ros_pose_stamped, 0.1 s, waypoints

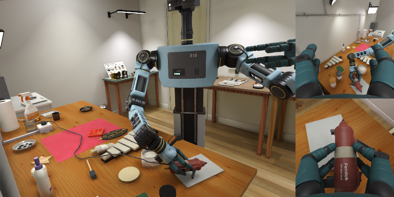R 459 12 74, -26 64 -72, 92 38 0, 31, tips 18 -24 130, 19 24 130, -19 28 131, -19 -25 130. L 529 228 512, 13 -99 -7, -99 -12 -3, 112, tips 19 66 131, 19 -66 131, -19 -66 131, -19 66 131. Base. Camera 1103 72 568, -92 -28 -29, -27 96 -7
right_pose: {position: {x: 0.4594, y: 0.0122, z: 0.0736}, orientation: {x: -0.516, y: -0.772, z: -0.208, w: 0.307}}
right_gripper: {position: 0.0309}
right_thumb: {thumb_x: 0.0184, thumb_y: -0.0236, thumb_z: 0.1299}
right_index: {index_x: 0.0186, index_y: 0.0235, index_z: 0.1300}
right_middle: {middle_x: -0.0186, middle_y: 0.0276, middle_z: 0.1309}
right_ring: {ring_x: -0.0186, ring_y: -0.0245, ring_z: 0.1300}
left_pose: {position: {x: 0.5290, y: 0.2283, z: 0.5117}, orientation: {x: 0.542, y: -0.490, z: 0.517, w: 0.445}}
left_gripper: {position: 0.1117}
left_thumb: {thumb_x: 0.0186, thumb_y: 0.0661, thumb_z: 0.1310}
left_index: {index_x: 0.0186, index_y: -0.0661, index_z: 0.1310}
left_middle: {middle_x: -0.0186, middle_y: -0.0661, middle_z: 0.1310}
left_ring: {ring_x: -0.0186, ring_y: 0.0662, ring_z: 0.1310}
base: {forward: 0.0000, left: 0.0000, turn_left: 0.000}

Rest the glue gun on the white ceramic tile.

right_pose: {position: {x: 0.4053, y: 0.0386, z: 0.0536}, orientation: {x: -0.500, y: -0.783, z: -0.201, w: 0.312}}
right_gripper: {position: 0.0163}
right_thumb: {thumb_x: 0.0180, thumb_y: -0.0123, thumb_z: 0.1268}
right_index: {index_x: 0.0196, index_y: 0.0037, index_z: 0.1238}
right_middle: {middle_x: -0.0176, middle_y: 0.0017, middle_z: 0.1209}
right_ring: {ring_x: -0.0176, ring_y: -0.0025, ring_z: 0.1229}
left_pose: {position: {x: 0.5294, y: 0.2278, z: 0.5116}, orientation: {x: 0.542, y: -0.490, z: 0.518, w: 0.444}}
base: {forward: 0.0003, left: 0.0003, turn_left: 0.000}
